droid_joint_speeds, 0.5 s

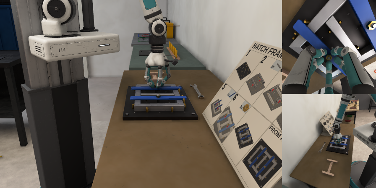R joints -57 31 128 0 21 -168, 273 337 925, 0 0 -100, -71 -71 0, 28, tips 0 -22 146, 21 -7 147, 13 18 146, -13 18 147, -21 -7 147. Torso joints 791. Base. Camera 1029 -380 1255, -72 60 -34, 64 77 -1

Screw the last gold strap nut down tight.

[0.01, 0.00, 0.00, 0.02, -0.01, 0.51, 0.92, 0.000, 0.013, -0.002, -0.012, 0.007, 0.000, -0.010, -0.013, 0.000, 0.010, -0.013, -0.002, 0.017, 0.007, 0.000, 0.000, 0.000, 0.000, 0.000]
